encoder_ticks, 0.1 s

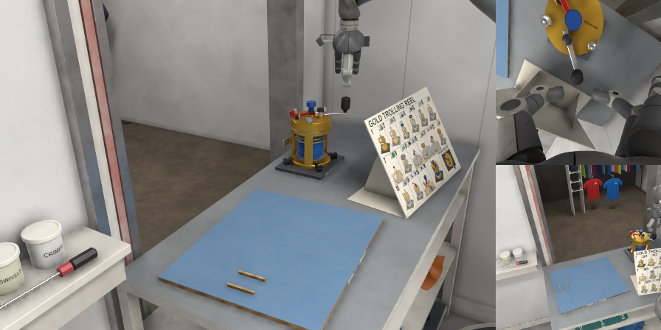R joints -7 45 -35 70 0 86 14, 710 -150 1096, 1 0 -100, 39 -92 0, 46, tips 0 -36 158, 30 125 157, 0 33 160, -30 123 159. Torso joints 819. Base. Camera 98 1320 1522, 52 -75 -41, -83 -56 -4
1967,2562,1646,2840,2053,3027,2211,46,0,-36,158,30,125,157,0,33,160,-30,123,159,819,0,0,2048

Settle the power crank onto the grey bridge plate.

1959,2521,1637,2833,2010,3085,2197,46,0,-36,158,30,125,157,0,33,160,-30,125,157,819,0,0,2048
